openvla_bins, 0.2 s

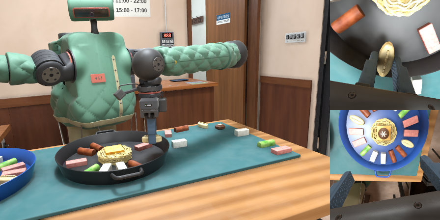R -520 -86 603, 5 98 22, -81 16 -56, 110. L -36 80 747, 5 98 21, 3 -21 98, 24. Base. Camera 313, -5 -98 -22

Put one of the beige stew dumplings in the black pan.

128 128 128 128 128 128 255 127 132 130 128 128 128 54 128 128 128
